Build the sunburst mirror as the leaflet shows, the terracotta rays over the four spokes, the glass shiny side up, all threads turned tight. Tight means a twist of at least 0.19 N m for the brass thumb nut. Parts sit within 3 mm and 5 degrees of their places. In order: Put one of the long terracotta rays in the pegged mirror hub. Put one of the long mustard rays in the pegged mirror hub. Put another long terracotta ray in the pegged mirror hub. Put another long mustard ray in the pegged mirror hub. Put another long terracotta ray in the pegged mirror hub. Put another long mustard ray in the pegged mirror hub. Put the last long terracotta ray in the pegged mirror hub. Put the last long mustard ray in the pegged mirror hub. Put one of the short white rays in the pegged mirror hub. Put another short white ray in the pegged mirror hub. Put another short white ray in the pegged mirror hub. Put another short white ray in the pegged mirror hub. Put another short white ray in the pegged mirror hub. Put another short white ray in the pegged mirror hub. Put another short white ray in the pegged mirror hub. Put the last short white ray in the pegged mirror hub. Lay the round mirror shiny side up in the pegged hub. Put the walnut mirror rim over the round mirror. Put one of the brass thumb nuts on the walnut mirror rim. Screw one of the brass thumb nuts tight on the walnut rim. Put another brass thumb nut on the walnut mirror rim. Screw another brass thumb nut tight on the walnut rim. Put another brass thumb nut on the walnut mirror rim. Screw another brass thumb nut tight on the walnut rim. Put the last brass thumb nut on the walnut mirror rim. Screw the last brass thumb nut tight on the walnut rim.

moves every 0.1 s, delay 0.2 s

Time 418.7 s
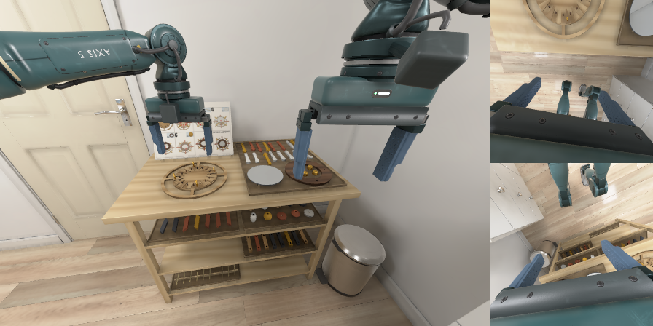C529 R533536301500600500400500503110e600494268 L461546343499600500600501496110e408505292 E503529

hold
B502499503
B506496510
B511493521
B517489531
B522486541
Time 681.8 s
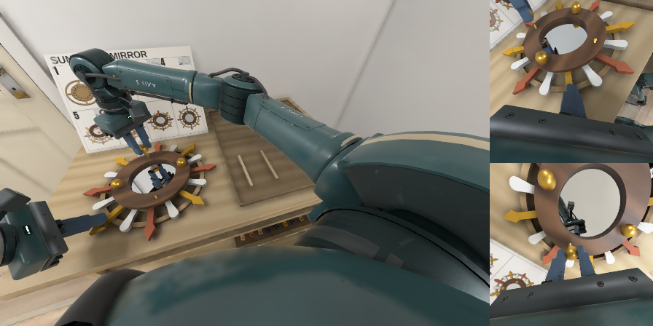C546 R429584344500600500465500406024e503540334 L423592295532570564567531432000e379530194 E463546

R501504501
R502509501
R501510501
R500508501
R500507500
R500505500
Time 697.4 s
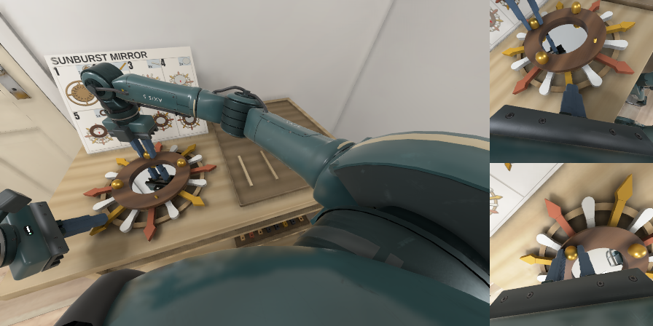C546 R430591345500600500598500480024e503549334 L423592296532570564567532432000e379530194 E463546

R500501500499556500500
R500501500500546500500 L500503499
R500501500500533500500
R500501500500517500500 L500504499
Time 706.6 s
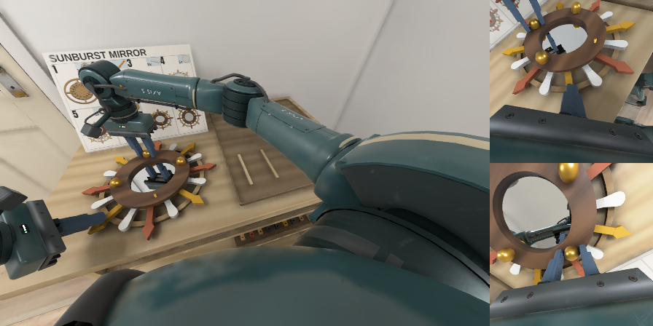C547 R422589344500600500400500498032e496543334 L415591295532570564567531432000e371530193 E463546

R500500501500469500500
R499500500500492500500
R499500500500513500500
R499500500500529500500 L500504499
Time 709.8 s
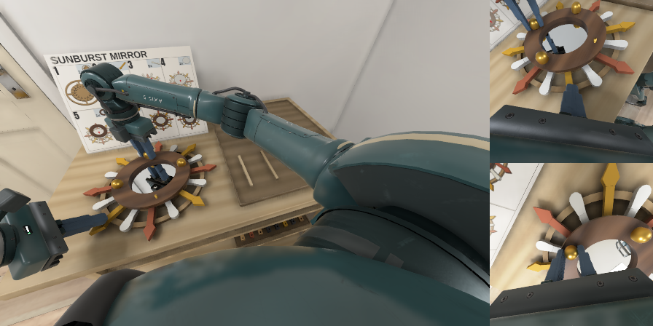C546 R430591345500600500591500458025e503549334 L423592295532570564567532432000e379530194 E463546

R499500500500526500500
R499500500500514500500
R500500500500505500500
hold
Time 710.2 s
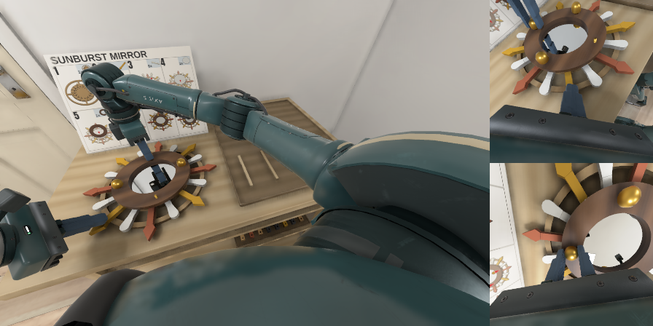C546 R430591345500600500559500419024e503550333 L423592295532570564567532432000e379530194 E463546

hold
R500500500500501500514
hold
hold
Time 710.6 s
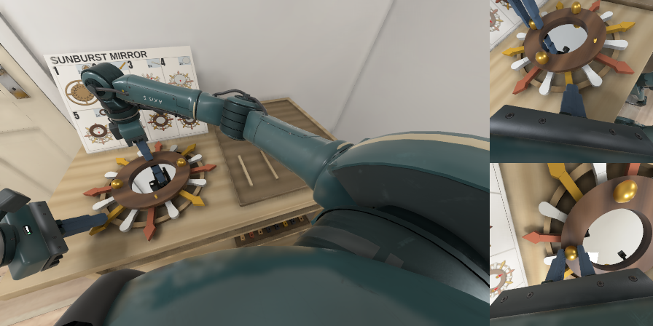C546 R430591345500600500555500417024e503550333 L423592295532570564567532432000e379530194 E463546

hold
R500497500
R500491500
R509485501500498500500
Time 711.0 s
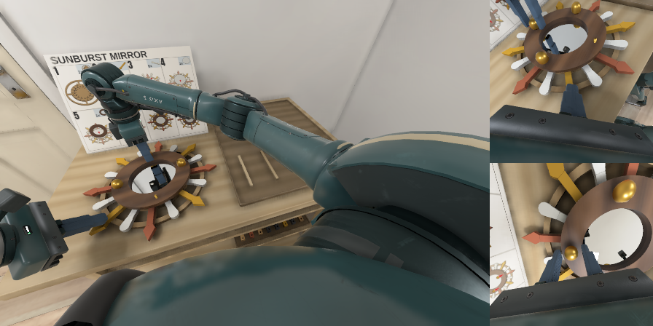C546 R430590345500600500555500416038e503550333 L423592295532570564567532432000e379530194 E463546

R525483502500496500500e524495516
R543486503500492500500e544489526
R557493504500485500500e561480530
R565499504500479499500e568482525
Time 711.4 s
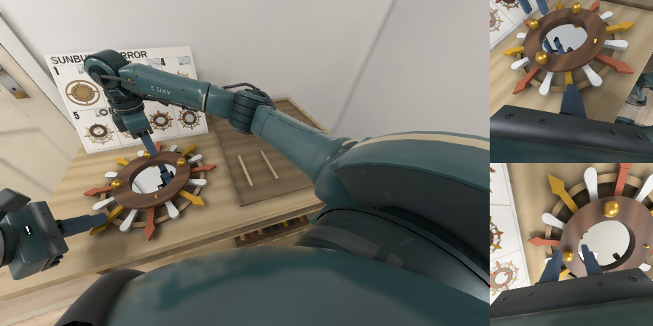C546 R437584345499600500558500419038e508548337 L423592296532570564567532432000e379530194 E463546

R568501503499475499500
R568500503499472499500 L500503500
R568501504500469499500
R567501504500467499500 L500504499
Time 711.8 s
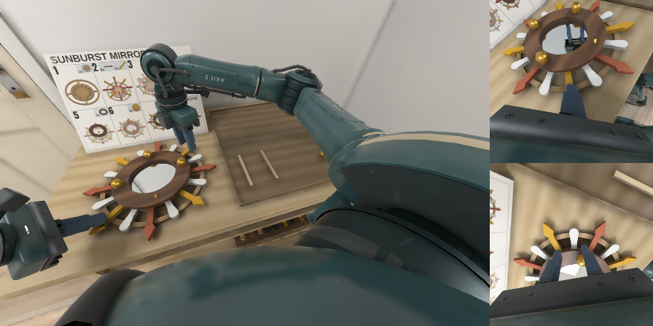C546 R465583347500600500581501442038e536542347 L423591295532570564567532432000e379530194 E463546

R567501503499466499500
R568501503499465499500 L500503499
R568501504500464500500
R567500504500464500500 L500504499
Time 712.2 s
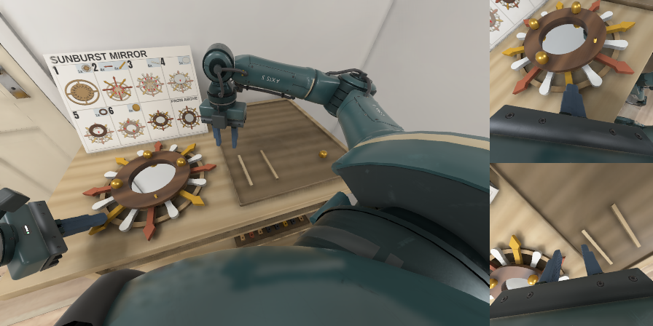C546 R495583348500600500599500488038e565544346 L423591295532570564567532432000e379530194 E463546

R567500504500465499500
R567501504500467499500
R566500504500469499500
R566501504500471499500
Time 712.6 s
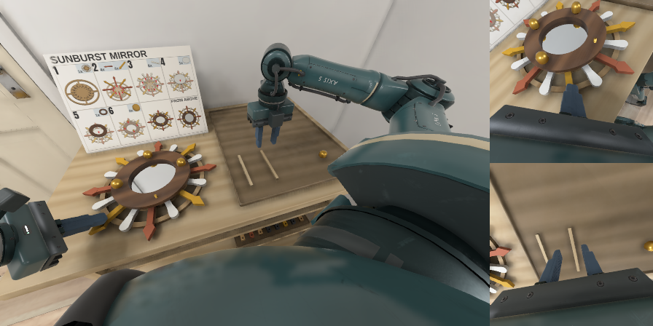C546 R524583350499600500592500540038e593542333 L423591295532570564567532432000e379530194 E463546

R566504504500473500500
R561508503500477500500
R551511503500483499500
R538512503500489499500
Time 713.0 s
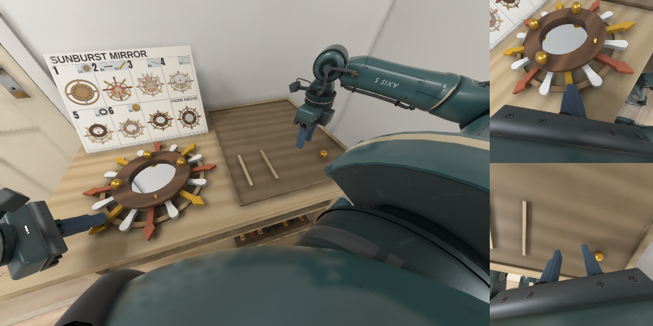C546 R554584351499600500567500574038e613537310 L423591295531570564567532432000e379530194 E463546

R526510502500494499500
R515507501
R507504501500499500500
R503503500
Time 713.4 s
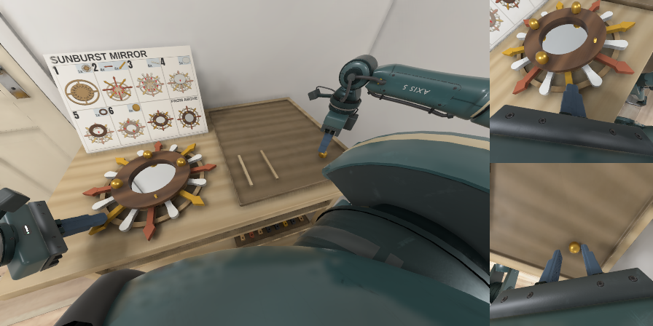C546 R569589352500600500556500583038e619534297 L423591295532570564567532432000e379530194 E463546

hold
hold
hold
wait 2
R499505500500500500496
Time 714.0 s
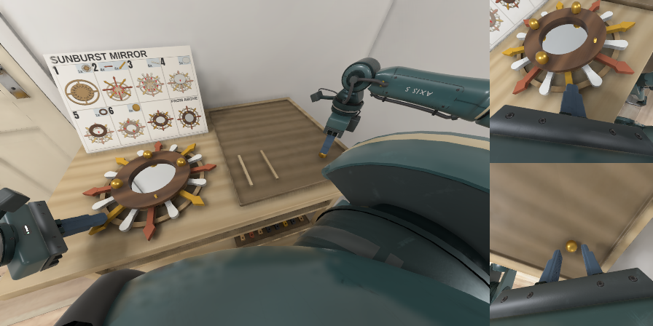C546 R570590352500600500555500583038e620533296 L423591295532570564567532432000e379530194 E463546

R499510500
R500514500
R500516500e500503501
R500512500
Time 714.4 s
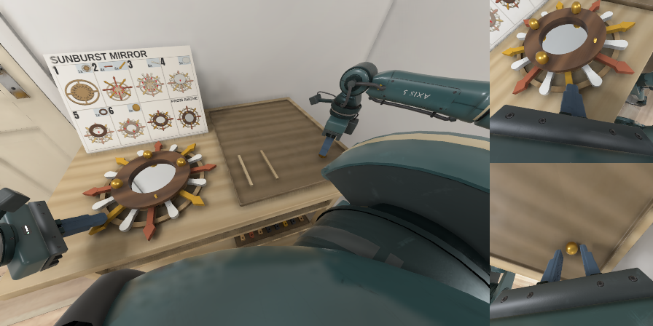C546 R570592352500600500555500583034e620533296 L423591295532570564567532432000e379530194 E463546

R499506501500499500466
hold
R500501500
hold
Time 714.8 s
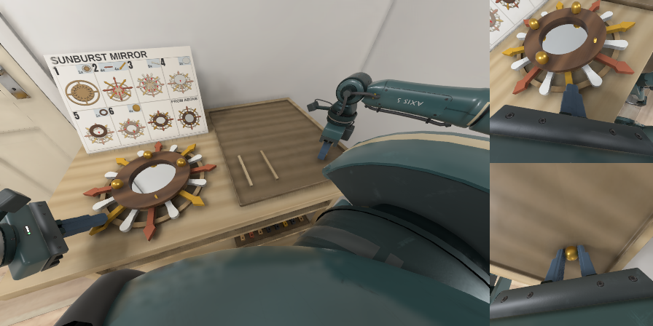C546 R570597352500600500555500584024e620534296 L423592296532570564567532432000e379530194 E463546

R500500500
R500494500
R499485500500499500500
R493472498501494500500
R484464494500486500500
